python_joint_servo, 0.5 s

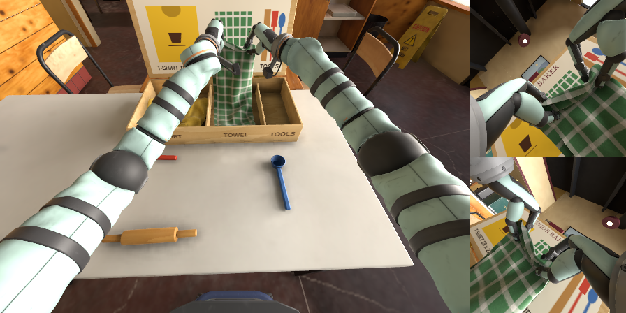R joints 88 29 -33 48 91 -22 -26, 837 -43 976, 63 45 -63, 51 38 78, 0, tips 15 27 104, 21 39 105, 3 39 105. L joints 84 15 -20 59 -4 -44 58, 839 43 987, 79 -8 -61, -61 6 -79, 0, tips 13 -26 104, 19 -37 104, 4 -37 104. Torso joints 120. Base. Head 0 36. Camera 238 0 1211, 60 0 -80, 0 -100 0
right.servo_j([1.541, 0.500, -0.580, 0.832, 1.596, -0.377, -0.462])
right.gripper.move(0.000)
right.move_thumb(0.015, 0.027, 0.104)
right.move_index(0.021, 0.039, 0.105)
right.move_middle(0.003, 0.039, 0.105)
left.servo_j([1.464, 0.259, -0.353, 1.030, -0.077, -0.773, 1.016])
left.gripper.move(0.000)
left.move_thumb(0.013, -0.026, 0.104)
left.move_index(0.019, -0.037, 0.104)
left.move_middle(0.004, -0.037, 0.104)
torso.move(0.120)
base.move(0.000, 0.000, 0.000)
head.move(-0.001, 0.620)

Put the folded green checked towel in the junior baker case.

right.servo_j([1.537, 0.457, -0.521, 0.766, 1.675, -0.375, -0.614])
right.move_thumb(0.014, 0.040, 0.100)
right.move_index(0.016, 0.030, 0.100)
right.move_middle(0.004, 0.033, 0.102)
left.servo_j([1.468, 0.253, -0.356, 0.987, -0.123, -0.728, 1.036])
left.move_thumb(0.014, -0.039, 0.100)
left.move_index(0.016, -0.030, 0.100)
left.move_middle(0.004, -0.033, 0.102)
head.move(-0.001, 0.622)
